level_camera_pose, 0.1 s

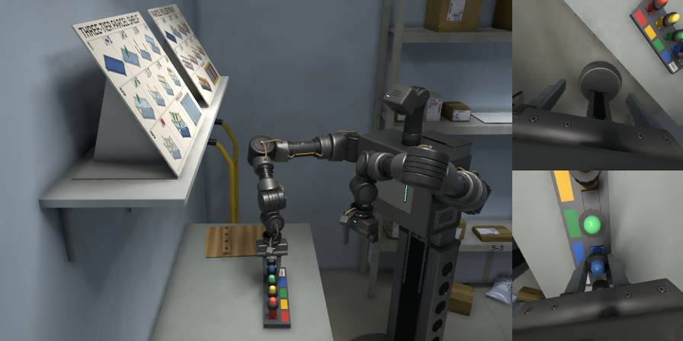R 50 982 1446, 0 100 0, -99 0 -11, 37. L 316 774 1249, 0 100 0, -50 0 87, 110. Base. Camera 1060, 0 37 93, 100 1 0
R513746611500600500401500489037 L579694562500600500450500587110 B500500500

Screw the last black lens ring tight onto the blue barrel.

R513746611500600500409500541031
